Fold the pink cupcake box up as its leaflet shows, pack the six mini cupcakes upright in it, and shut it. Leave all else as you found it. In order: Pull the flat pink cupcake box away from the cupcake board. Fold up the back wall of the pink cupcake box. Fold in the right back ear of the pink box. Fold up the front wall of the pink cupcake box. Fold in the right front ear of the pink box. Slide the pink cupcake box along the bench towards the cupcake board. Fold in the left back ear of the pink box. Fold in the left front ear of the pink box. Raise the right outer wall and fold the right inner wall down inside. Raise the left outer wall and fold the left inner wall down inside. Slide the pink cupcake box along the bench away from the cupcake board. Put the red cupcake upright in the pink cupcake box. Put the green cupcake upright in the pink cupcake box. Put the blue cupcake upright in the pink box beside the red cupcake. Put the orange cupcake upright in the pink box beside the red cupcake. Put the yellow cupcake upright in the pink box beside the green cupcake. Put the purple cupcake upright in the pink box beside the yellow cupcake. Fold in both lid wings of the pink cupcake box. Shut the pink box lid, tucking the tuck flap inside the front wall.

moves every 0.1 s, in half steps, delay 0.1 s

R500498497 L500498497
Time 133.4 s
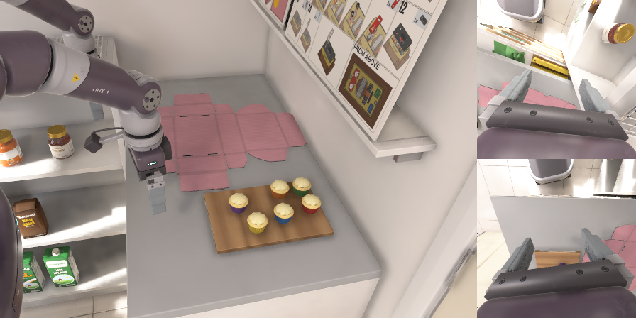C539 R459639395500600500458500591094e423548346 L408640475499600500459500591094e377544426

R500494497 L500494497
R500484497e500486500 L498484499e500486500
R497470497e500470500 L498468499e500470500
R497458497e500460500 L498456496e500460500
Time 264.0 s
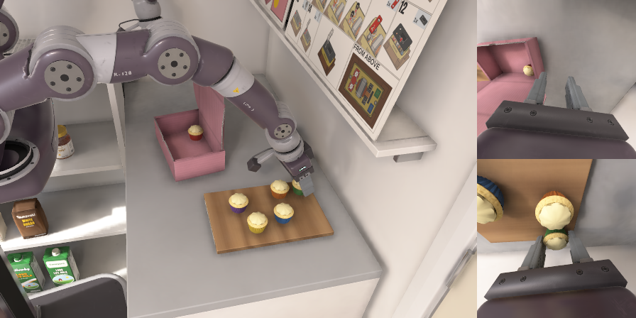C539 R546663430538591516461500592046e472566404 L450634514517597484492517598039e403524497

hold
hold
R496484499500500500497
R496462499500500500496
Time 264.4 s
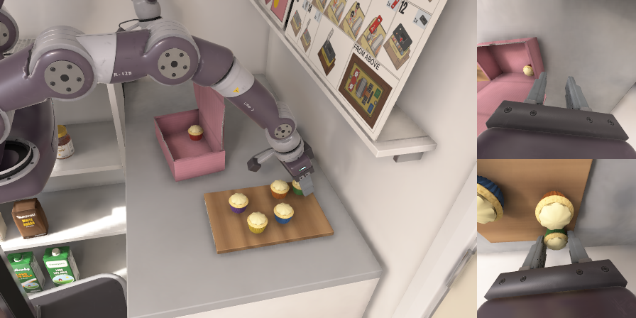C539 R546663430538591516461500592043e472566404 L450634514517597484492517598039e403524497

R491438498500500500509
R478420498499500502497
R451426496498500506500
R417456494496500507500
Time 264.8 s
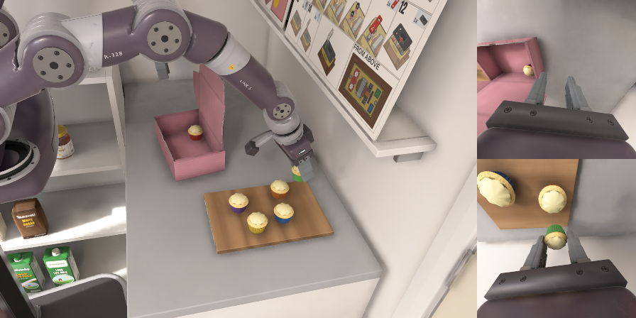C539 R542649430537592515461501592041e469556404 L450634514517597484492517598039e403524497

R397482493497500510500
R390492493496500512500
R388496491494500513500
R388498491494500513500
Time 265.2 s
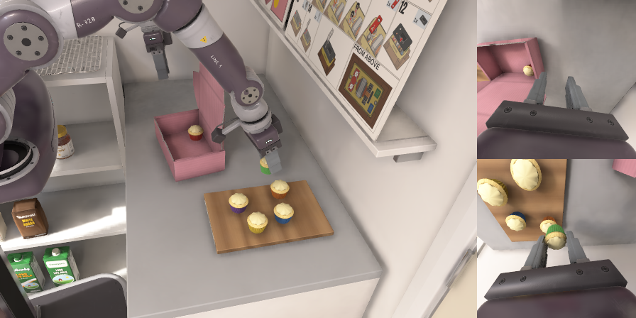C539 R521645428531594512461501592039e460541404 L450634514517597484492517598039e403524497

R388498491494500513500
R388496491496500512500
R390496495496500512500
R389496503496500512500
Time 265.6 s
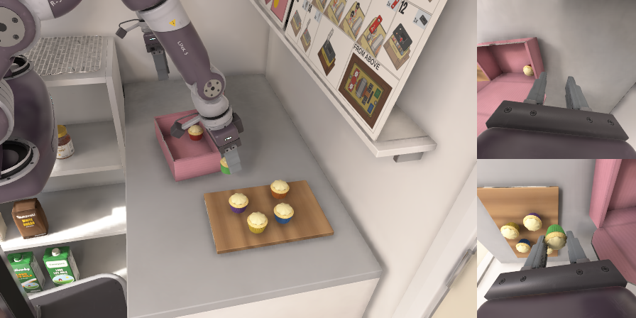C539 R497644426524597509461501592039e450531405 L450634514517597484492517598039e403524497

R409498529499500504500
R440500564504498495500
R468502593506498489500
R485504604507498485500
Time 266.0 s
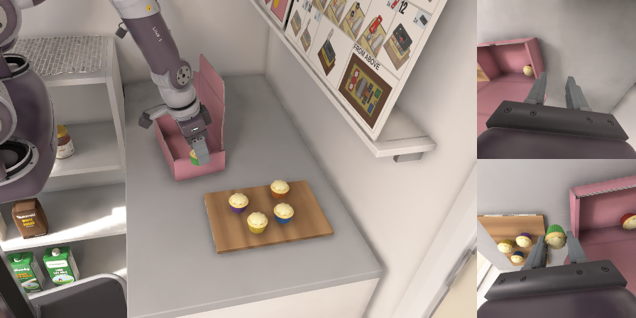C539 R481644436524597509460501592039e441527409 L450634514517597484492517598039e403524497

R494504609510496482500
R497500608511496480500
R497498583508498484500
R497498539
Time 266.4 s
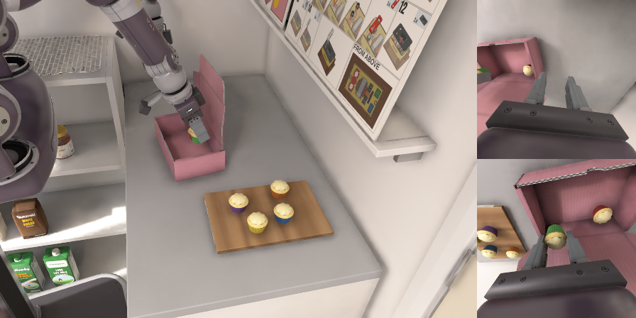C539 R480645458536592515459501591039e432536417 L450634514517597484492517598039e403524497

hold
R498500499
hold
R500502503503498500500
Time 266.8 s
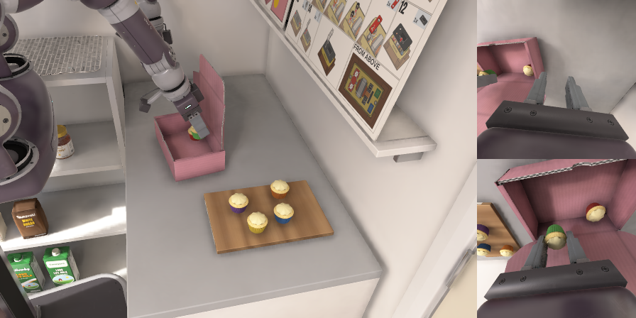C539 R480645461538591516459501591039e430538418 L450634514517597484492517598039e403524497

R505506509500496500500
R511526512500496500500
R515556510
R514572501
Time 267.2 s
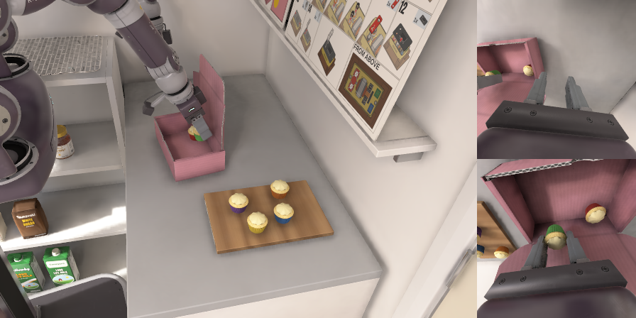C539 R482649464537591517457501590039e432541420 L450634514517597484492517598039e403524497

R514572493
R509556489
R503536490
R501516493
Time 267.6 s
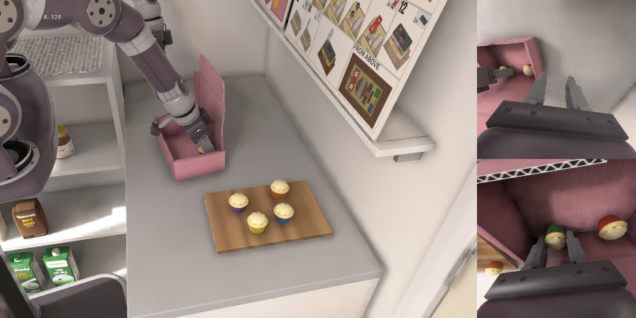C539 R485664463537591517456500590039e436554422 L450634514517597484492517598039e403524497

hold
R500500497
hold
hold
R500500497500500500510
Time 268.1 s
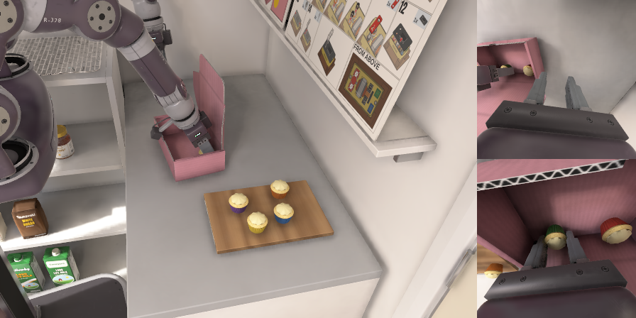C539 R485665462537591518456500590039e436556422 L450634514517597484492517598039e403524497

hold
hold
hold
R497482500
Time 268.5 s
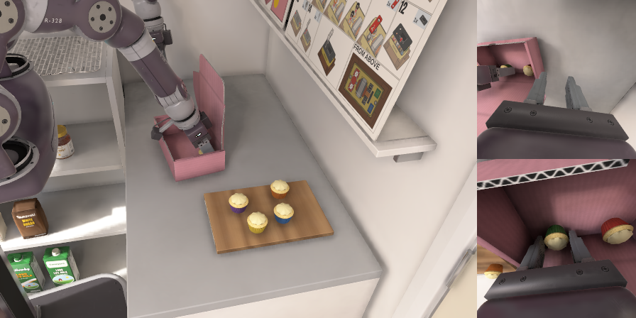C539 R485665462537591518456500590049e436556422 L450634514517597484492517598039e403524497

R497454500
R491428498
R484410495
R483416473496500505500
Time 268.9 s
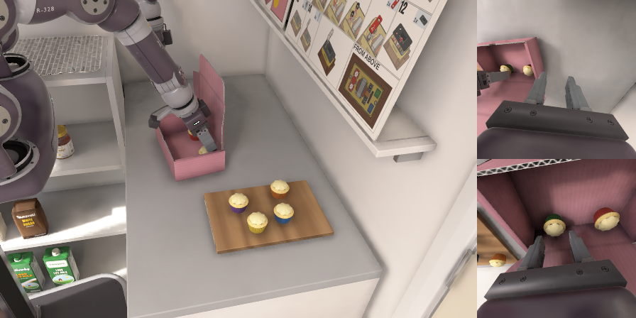C539 R484654462537591518456500590049e434548421 L450634514517597484492517598039e403524497

R484442438494500511500
R491472410492502516500
R495492395492504519500
R499502391491504521500
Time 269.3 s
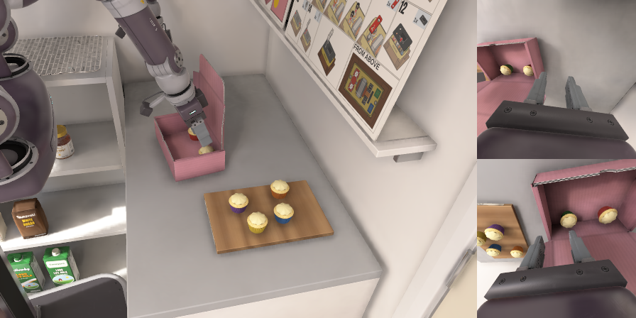C539 R482643448530594514457500590049e434532415 L450634514517597484492517598039e403524497

R501504392489502520500
R519506401493498515504
R550506422496494507500
R578508440497490503504
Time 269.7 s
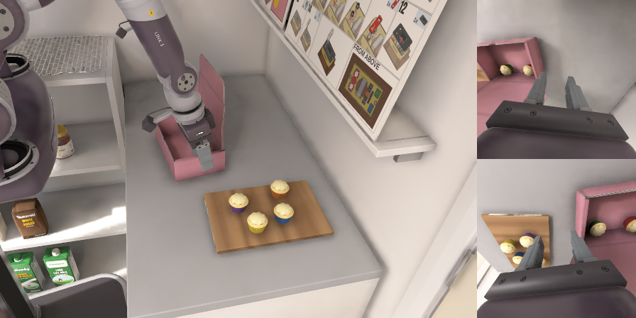C539 R485644427518598509457500590053e444527407 L450634514517597484492517598039e403524497

R592512451498486499500
R597512458501484496503
R596510462501486496500
R596510462501486496504
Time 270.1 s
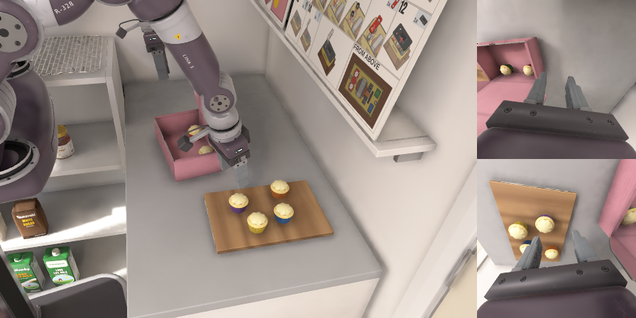C539 R505647418517598511448499585060e454533400 L450634514517597484492517598039e403524497

R597510460502486494500
R597510460502484494504
R596510462501484496500
R574510470501488496500
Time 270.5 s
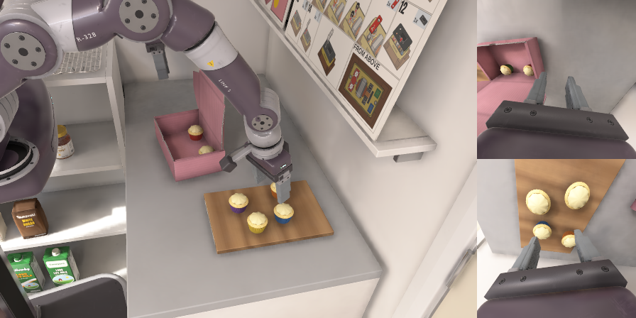C539 R526649410518597515438499579068e465543393 L450634514517597484492517598039e403524497

R535504482
R507498495
hold
hold
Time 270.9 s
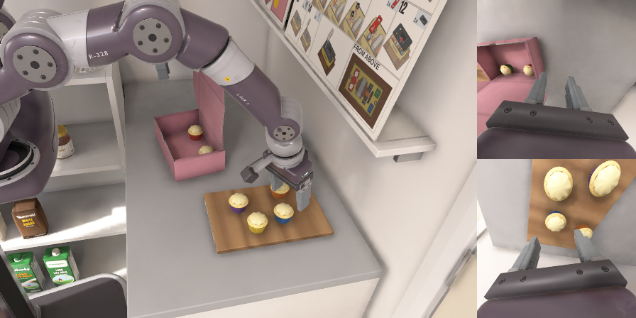C539 R533650407518597516435500576068e469550390 L450634514517597484492517598039e403524497

hold
hold
R500502500
hold
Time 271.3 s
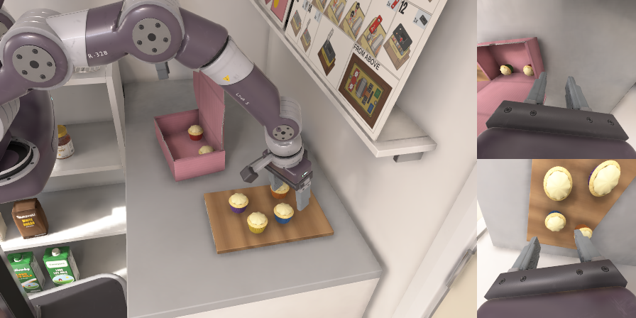C539 R533650407519597516435500576068e469550391 L450634514517597484492517598039e403524497

hold
hold
R490512497
R484528495
R487542497
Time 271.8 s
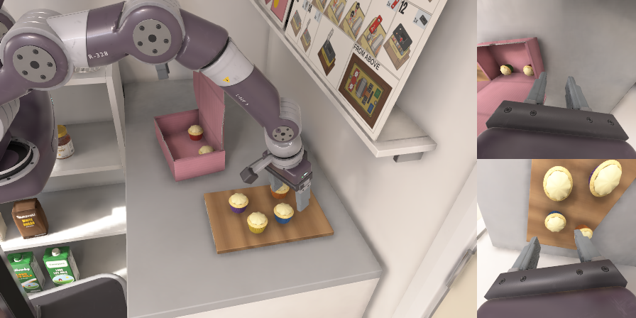C539 R533652407519597516435500576068e469551390 L450634514517597484492517598039e403524497

R494548498500500500497
R498540499498500499496
R497526500
R497510500501500498497
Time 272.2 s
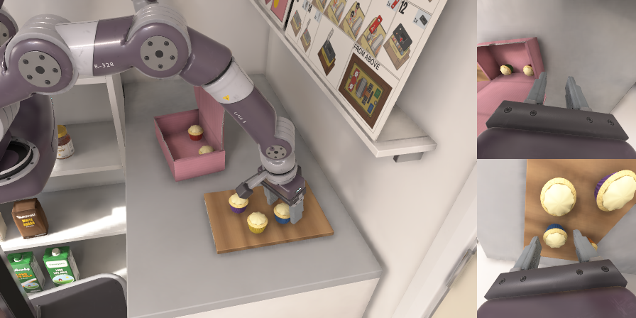C539 R531661407519597515435500576064e471556391 L450634514517597484492517598039e403524497

hold
R498498499500500500500
R497498500500500500497
R497498500
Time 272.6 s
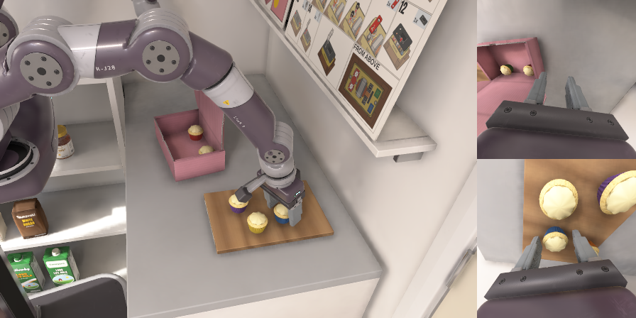C539 R531663407519597516435500576061e472558391 L450634514517597484492517598039e403524497

R498498499500500500497
hold
R497498500500500500497
R497498500
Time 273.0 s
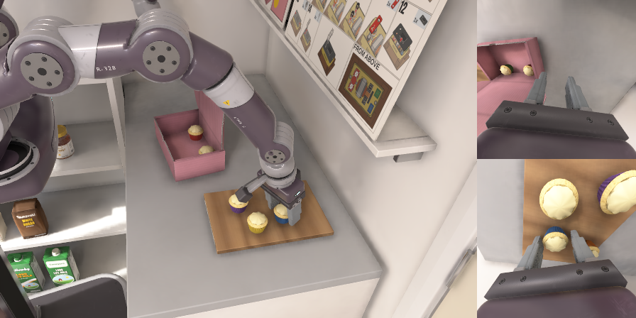C539 R531663407519597516435500576055e472558391 L450634514517597484492517598039e403524497

R497498500500500500497
hold
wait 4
R498496499
hold
